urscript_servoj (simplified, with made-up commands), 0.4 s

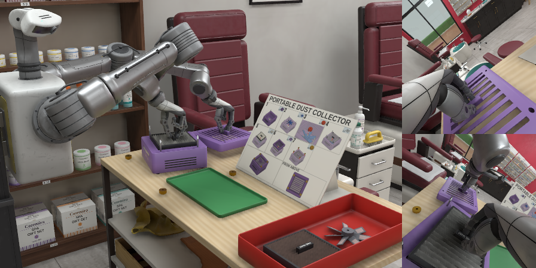R joints 114 25 -101 95 -104 73 -68, 572 70 115, 0 0 -100, 97 -24 0, 10, tips 16 36 134, 26 62 135, 7 62 135, -11 47 60. L joints 94 35 -100 53 -93 46 -136, 834 104 78, 0 0 -100, -100 1 0, 6, tips 16 -38 134, 25 -61 135, 6 -60 135, -11 -47 60. Torso joints 645. Base. Camera -277 -1427 669, 52 80 -31, 84 -55 -1
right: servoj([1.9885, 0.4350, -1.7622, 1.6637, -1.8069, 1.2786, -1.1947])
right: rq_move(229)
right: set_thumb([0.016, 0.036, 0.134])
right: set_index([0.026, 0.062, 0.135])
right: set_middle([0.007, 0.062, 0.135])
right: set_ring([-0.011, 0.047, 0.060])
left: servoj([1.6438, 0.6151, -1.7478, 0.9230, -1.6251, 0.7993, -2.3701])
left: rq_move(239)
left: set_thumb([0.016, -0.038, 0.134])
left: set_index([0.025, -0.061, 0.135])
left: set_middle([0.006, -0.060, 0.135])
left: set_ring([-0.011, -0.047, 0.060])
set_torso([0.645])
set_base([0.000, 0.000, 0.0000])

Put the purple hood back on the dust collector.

right: servoj([2.0165, 0.4613, -1.7428, 1.6713, -1.7711, 1.2995, -1.2180])
right: rq_move(204)
right: set_thumb([0.015, 0.030, 0.134])
right: set_index([0.026, 0.070, 0.135])
right: set_middle([0.007, 0.072, 0.135])
right: set_ring([-0.011, 0.045, 0.063])
left: servoj([1.7420, 0.7167, -1.6859, 1.0218, -1.5568, 0.8906, -2.4802])
left: rq_move(255)
left: set_thumb([0.014, -0.061, 0.125])
left: set_index([0.023, -0.048, 0.130])
left: set_middle([0.006, -0.048, 0.129])
set_base([0.000, 0.000, -0.0002])
